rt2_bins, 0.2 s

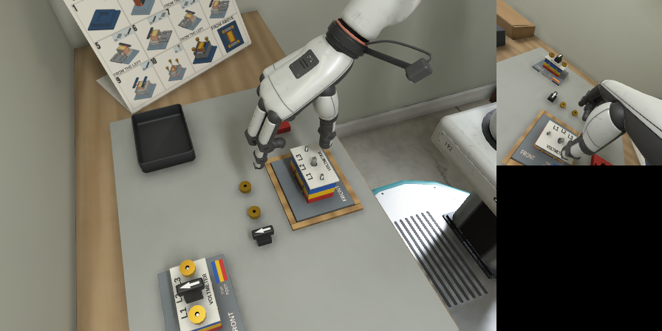R 533 -81 938, 0 0 -100, 100 0 0, 85, tips 21 4 179, 26 133 181, 7 87 161, -14 57 94, -31 55 84. Camera 712 295 1426, -15 -59 -79, -95 30 -5

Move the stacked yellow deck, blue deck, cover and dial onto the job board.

0 128 128 128 128 128 128 0 128 122 126 131 132 127 130 149 132 128 128 128 128 128 128
